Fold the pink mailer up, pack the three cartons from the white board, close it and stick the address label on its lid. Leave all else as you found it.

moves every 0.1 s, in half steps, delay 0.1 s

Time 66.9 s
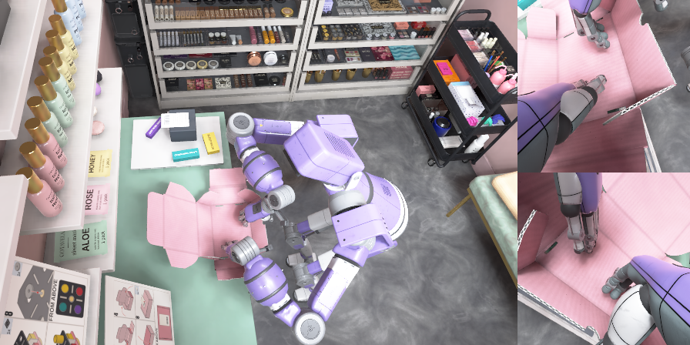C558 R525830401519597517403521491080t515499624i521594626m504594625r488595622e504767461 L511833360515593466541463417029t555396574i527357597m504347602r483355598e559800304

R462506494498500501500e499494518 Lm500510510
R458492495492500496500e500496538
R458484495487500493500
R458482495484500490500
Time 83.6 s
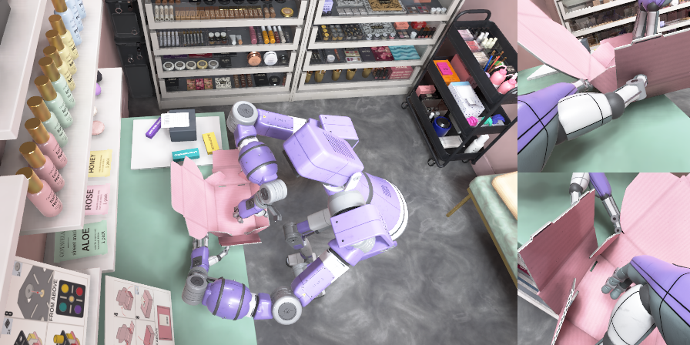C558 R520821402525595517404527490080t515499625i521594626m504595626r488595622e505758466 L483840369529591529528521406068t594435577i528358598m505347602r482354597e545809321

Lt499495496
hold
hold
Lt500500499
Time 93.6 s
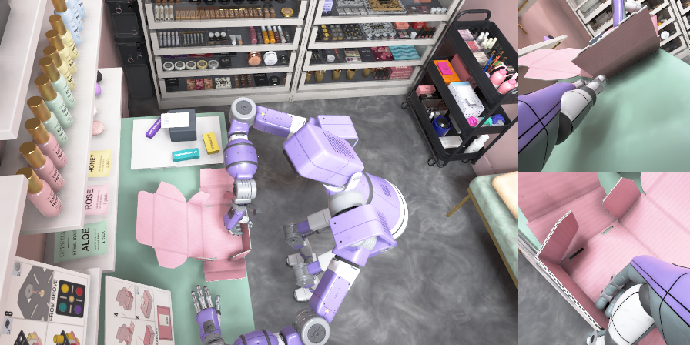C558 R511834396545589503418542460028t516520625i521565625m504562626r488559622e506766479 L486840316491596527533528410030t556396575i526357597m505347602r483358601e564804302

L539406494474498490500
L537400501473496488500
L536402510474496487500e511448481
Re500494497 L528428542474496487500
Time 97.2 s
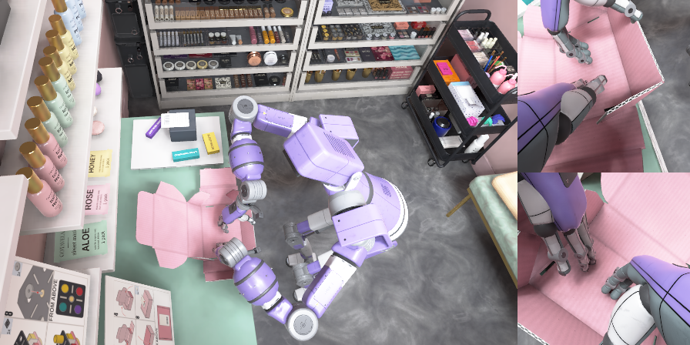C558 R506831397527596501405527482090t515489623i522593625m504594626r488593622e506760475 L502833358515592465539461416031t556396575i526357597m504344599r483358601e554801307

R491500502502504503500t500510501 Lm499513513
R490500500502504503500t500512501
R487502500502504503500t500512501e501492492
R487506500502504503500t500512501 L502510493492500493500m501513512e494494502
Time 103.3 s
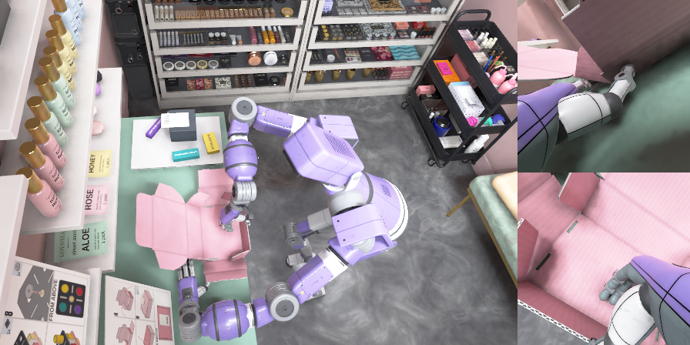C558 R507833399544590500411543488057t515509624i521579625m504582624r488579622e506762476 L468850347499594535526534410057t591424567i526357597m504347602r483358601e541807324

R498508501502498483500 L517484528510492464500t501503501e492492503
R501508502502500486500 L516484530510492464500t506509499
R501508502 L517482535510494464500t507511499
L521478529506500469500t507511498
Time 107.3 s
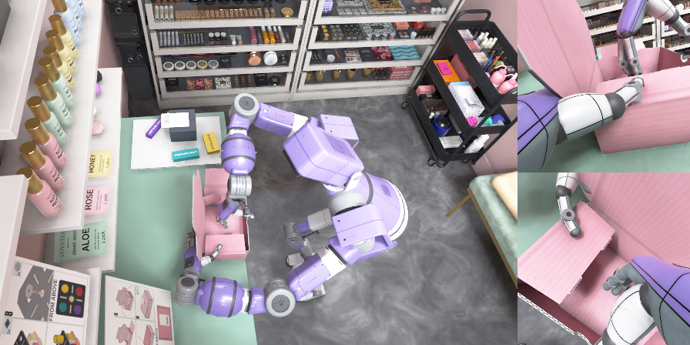C558 R506821399546589504412546487096t515490624i521603625m504605626r488601622e507756476 L478838368532590531530521407067t590435581i528357598m504347602r483358601e539806326

R499436498502490522500i500501500 Lt488504512
R494460487498476517500 Lt486501511
R491484476494462512500r500501500 Lt484498510
R488494472493456511500 Lt482495509
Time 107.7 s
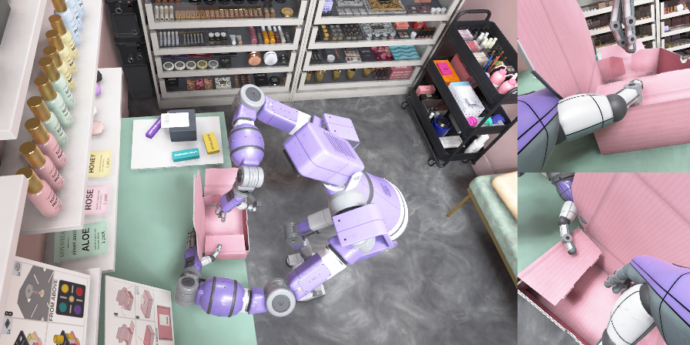C558 R505808399532595507408533478096t515488623i521606624m504606625r488606622e510748477 L478838368532589531530521407068t588435582i528357598m504347602r483358601e539806326

R486496470495456509500 Lt479492509
R486498470493456511500 Lt477490508
R488498472493456511500 Lt476489507
R488498472493456511500e497508500 Lt477490507
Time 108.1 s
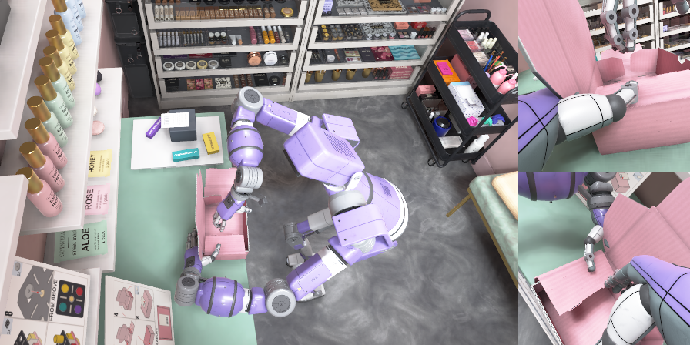C558 R502807393521597512419524447096t515488623i521606624m504606625r488607622e509751476 L478838368532590531530522407064t583431583i527357598m504347602r483358601e539806326

R489498473493460511500 Lt482495508
R492498483495476507500 Lt488500509
R495500497498492501500
Lt504511506
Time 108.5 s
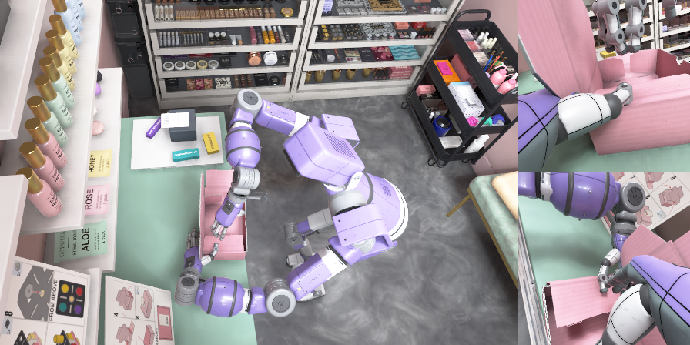C558 R500807388510599512435516426096t515488623i521606624m504606625r488607622e508753476 L478837368532590531529522407058t575425584i527357598m504347602r483358601e539806326

Lt504513505
Lt504513505
Lt503514505
Lt502514506
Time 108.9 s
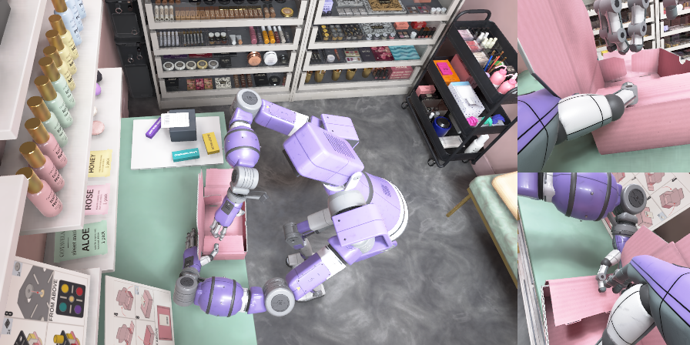C558 R499807388510599512436516425096t515488623i521606624m504606625r488607622e508753476 L477838368532590531530521407063t580430583i528357598m504347602r483358601e538805327

Lt502514506
Lt498510507
Lt495505507
Lt494504507
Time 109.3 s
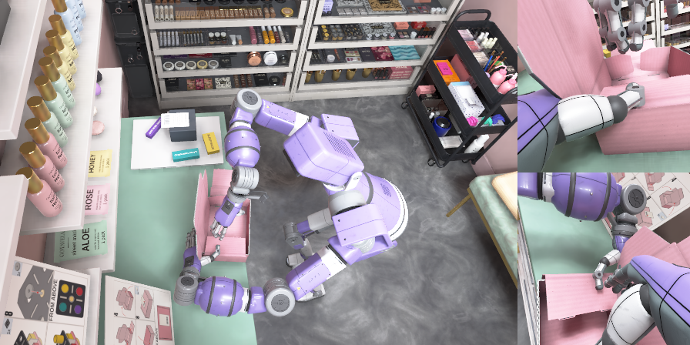C558 R500807388510599512436516425096t515488623i521606624m504606625r488607622e508753476 L477838368532590530530521407070t583437582i528357598m504347602r483358601e539806326

R501500494500498500500t500503501i500497501m500496500r500496500
R509500483497486502500t500508501i500491501m500491500r500491500
R516502472491472505500t500511501i500489501m500488500r500489500
R518502465489466506500t500512500i500488500m500488500r500489500
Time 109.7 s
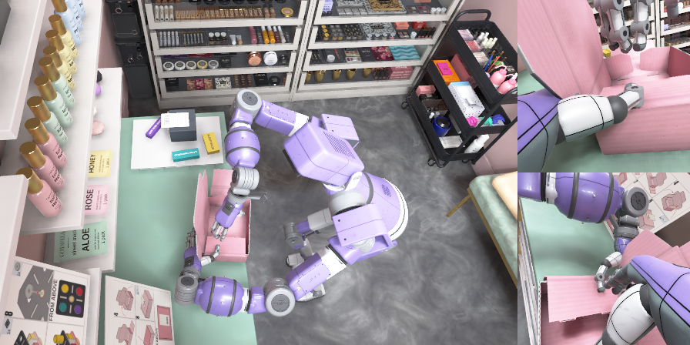C558 R500806386509599511439514422096t515491624i521602625m504602625r488603622e508753475 L478838368532590530530521407069t582436582i528357598m504347602r483358601e539806326

R518502465491466505500t500511500i500489500m500488500r500489500
R518502465490468503500t500512500i500488500m500488500r500489500
R517502466490468503500t500513500i500488500m500488500r500489500e496512488
R515504468491468505500t500512500i500489500m500488500r500488500
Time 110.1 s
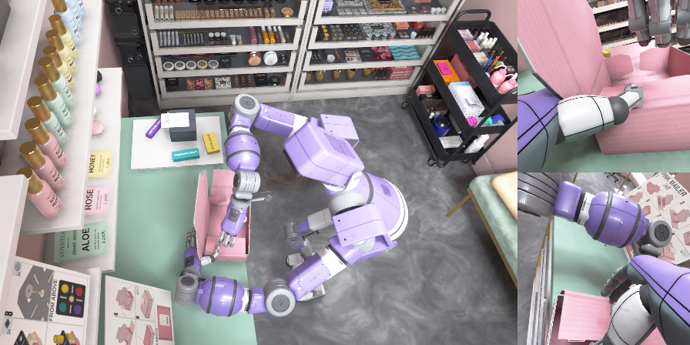C558 R504807379503600505460506409065t515506624i521586626m504587625r488588622e506757473 L478838368532590530530521407069t581436582i528357598m504347602r483358601e539806326

R511506468492472503500t500503500i500498500m500499500r500493500
R503512472496476501500t501515498i500492499m500496499r500494500
R495516478497480500500t500502500i500497500m500497500
R491518482500484500500t500499500i500499500m500499500
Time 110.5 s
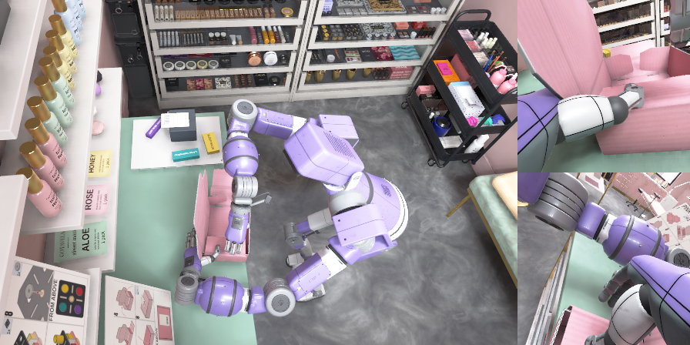C558 R506808372500600500481500402045t516517624i521577625m504579625r488577622e505761470 L478838368532590530530521407069t581436582i528357598m504347602r483358601e539806326

R491520482500484500500t500511498i500492499m500495500
R492518481500484500500t499499500i501500500m500499500
R492520483500484500500i500501500
R494530492
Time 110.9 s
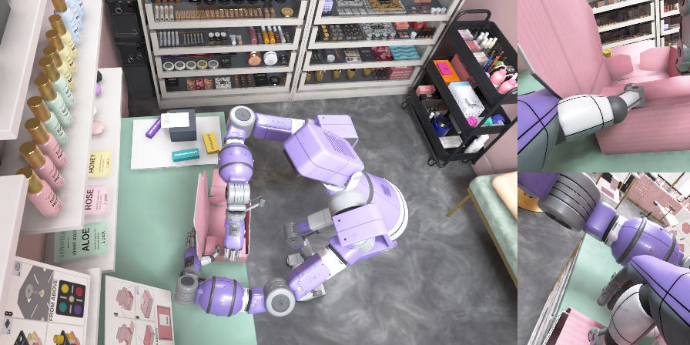C558 R505812368500600500493500400031t515526623i521570625m504574625r488575622e504765466 L478838368532590530530521407069t581436582i528357598m504347602r483358601e539806326

R497540500
R498542504500500500500e499516508
R499544506e499516508
R499540506e499518506
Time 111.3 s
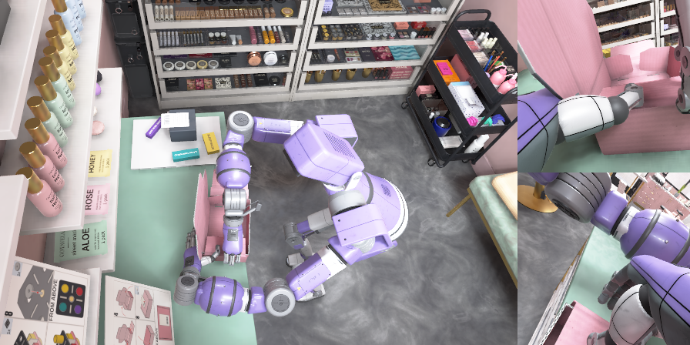C558 R504820367500600500498500400040t514519624i521574625m504574625r488575622e503769465 L478838368532590530530521407069t581436582i528357598m504347602r483358601e539806326

R501540507e499520506
R499540508e500520510
R499542508t501500501e500522510
R499538506e500520510
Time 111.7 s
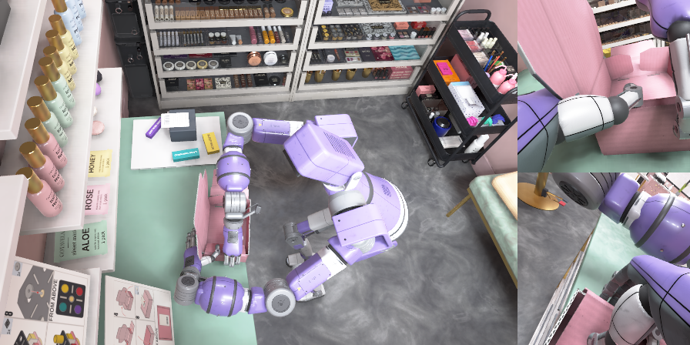C558 R504827369500600501497501400040t514519624i521574625m504574625r488575622e503773467 L478838368532590530530520407068t581436581i528357598m504347602r483358601e539806326

R499534506
R498520504t501502500
hold
hold
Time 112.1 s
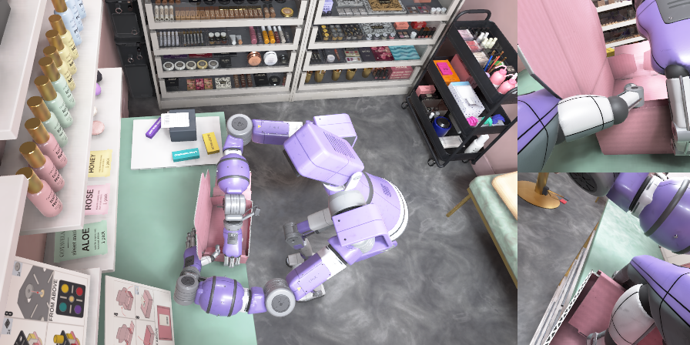C558 R504834370500600500497500400041t515518625i521575625m504575625r488575622e504776468 L478838368531590530530520407069t581436582i528357598m504347602r483358601e539806326

R499502498i500501500r500499500
R499502496m500496500r500494500
R499502493500498500500t500501500
R499500493m500495500r500494500
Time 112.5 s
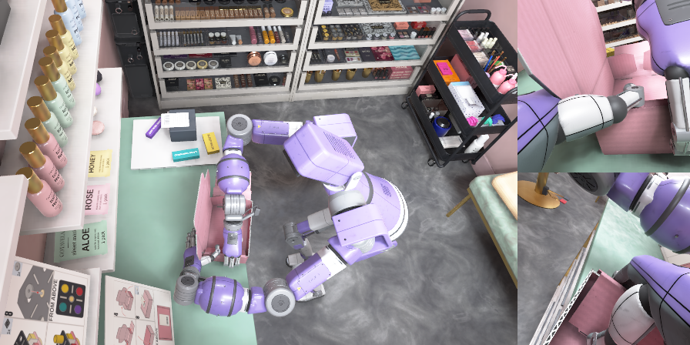C558 R504834370500600500497500400041t515519625i521576625m504574625r488573622e503777468 L478838368532590530530520407068t580436581i528357598m504347602r483358601e539806326

R499500493500498500500t500508499i500497500m500499500r500498499
R499500493t501523495i500489498m500496499r500497499
R498500491500498500500t503536488i499481496m500493497r500497499
R500500490t503535487i499482495m500490496r500494498
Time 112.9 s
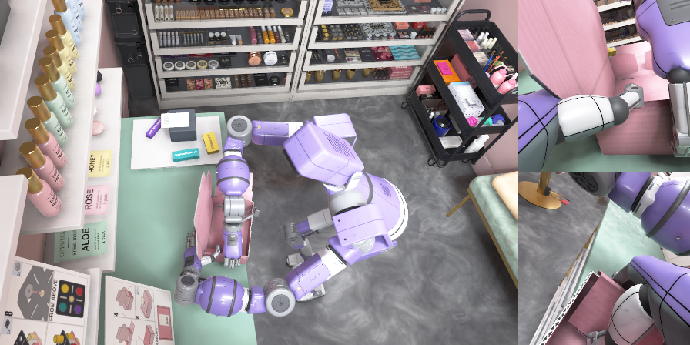C558 R504834369500600501499501400034t515523624i521572625m504571625r488570622e503777466 L478838368532590530530520407070t581437582i528357598m504347602r483358601e539806326

R499500493499498498500i499479494m501486496r500496499
R499498493t502518493i500480494r500497499
R499498493500498500500t502519493i500480494m501488497r500498500
R501498494t502521491i500479493m500487496r500498500
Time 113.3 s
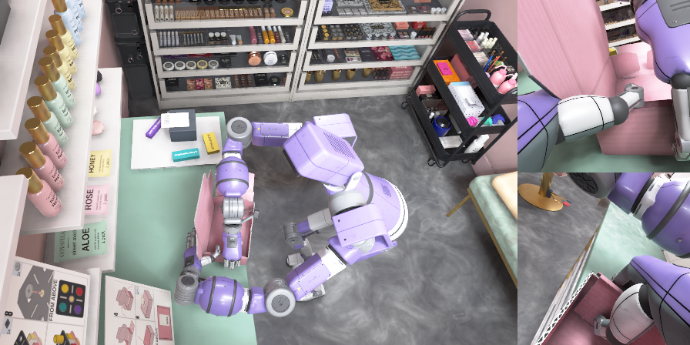C558 R504834367501600500500500400011t516539621i520565624m504564624r488564620e503777465 L478838368531590529530520407070t581437582i528357598m504347602r483358601e539806326

Rt502523490r500498500
R500500497t502525489i499479492m500487495r500498500
hold
R499500498
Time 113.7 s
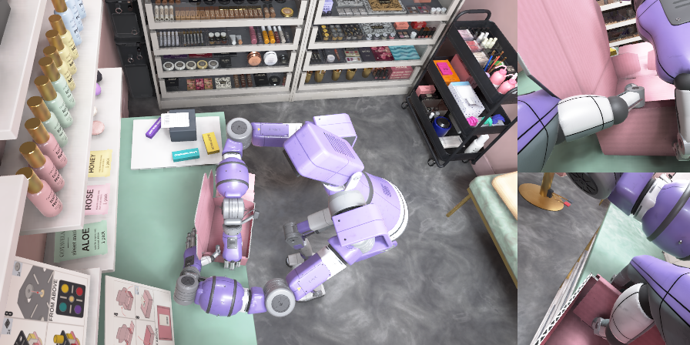C558 R504834366500600500501500400010t516537622i520563625m504562625r488562620e503777464 L478838368531590529530520407070t581437582i528357598m504347602r483358601e539806326

Rr500498500
hold
hold
Rt501526488r500497499
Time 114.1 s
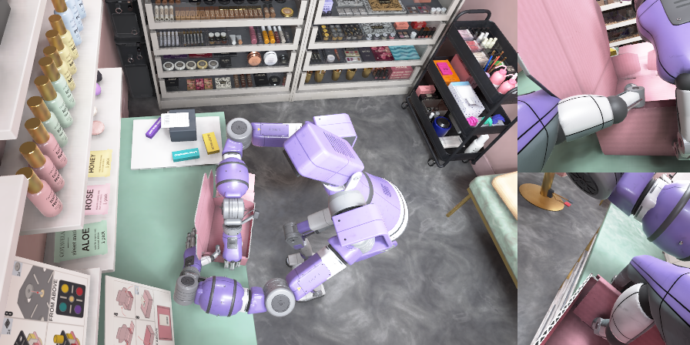C558 R504834366500600500501500400010t516537622i519563625m504561625r488561620e503777464 L478838368532590530530520407069t581437582i528357598m504347602r483358601e539806326

Lt496489493
Lt489483493
Lt483480494
Lt480484499
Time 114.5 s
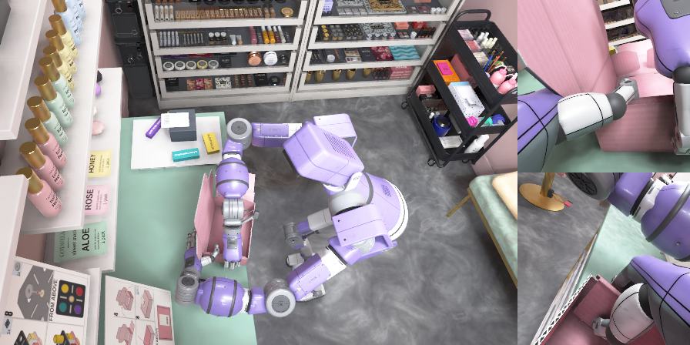C558 R504834366500600500501500400010t516537622i519563625m504561625r487560620e503777464 L478839368531590529529520407058t577426575i528357598m504347602r483358601e539806326

Lt487491501
Lt500500502
Lt514512502
Lt516513501
